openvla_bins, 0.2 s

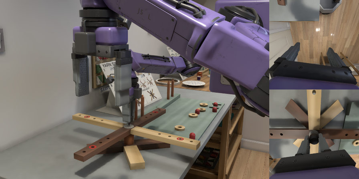R -22 103 1074, -1 97 24, 37 -22 90, 32. L -63 8 533, -1 97 24, 78 15 -60, 94. Base. Camera 490, 0 -97 -24

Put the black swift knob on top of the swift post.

128 130 129 128 128 128 1 128 128 128 128 128 128 255 128 128 128
